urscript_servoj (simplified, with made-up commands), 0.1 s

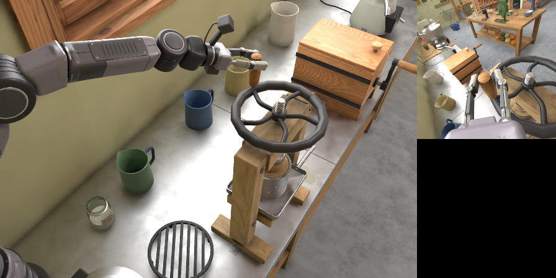R joints 21 33 73 117 -13 67, 623 -277 500, 78 -51 -37, -55 -84 0, 28. Camera 46 -582 1005, 52 39 -76, 59 -81 -2
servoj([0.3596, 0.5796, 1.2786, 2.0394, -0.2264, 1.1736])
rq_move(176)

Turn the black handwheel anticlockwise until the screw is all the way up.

servoj([0.3616, 0.5804, 1.2774, 2.0391, -0.2266, 1.1735])
rq_move(216)
